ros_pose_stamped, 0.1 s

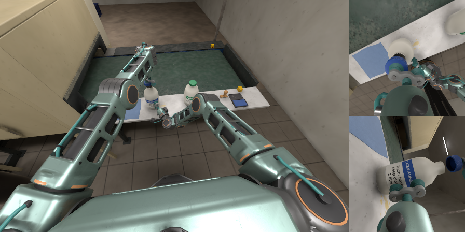R 666 50 90, 92 40 -3, 2 1 100, 40. L 721 64 247, 0 0 -100, -63 -78 0, 0. Camera 120 -9 747, 55 -7 -83, -13 -99 0
right_pose: {position: {x: 0.6664, y: 0.0504, z: 0.0900}, orientation: {x: 0.393, y: 0.599, z: 0.584, w: 0.382}}
right_gripper: {position: 0.0400}
left_pose: {position: {x: 0.7205, y: 0.0636, z: 0.2467}, orientation: {x: 0.942, y: -0.335, z: -0.001, w: 0.002}}
left_gripper: {position: 0.0000}

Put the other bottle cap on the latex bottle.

right_pose: {position: {x: 0.6664, y: 0.0506, z: 0.0900}, orientation: {x: 0.393, y: 0.599, z: 0.584, w: 0.382}}
left_pose: {position: {x: 0.7195, y: 0.0636, z: 0.2459}, orientation: {x: 0.942, y: -0.335, z: -0.005, w: 0.015}}
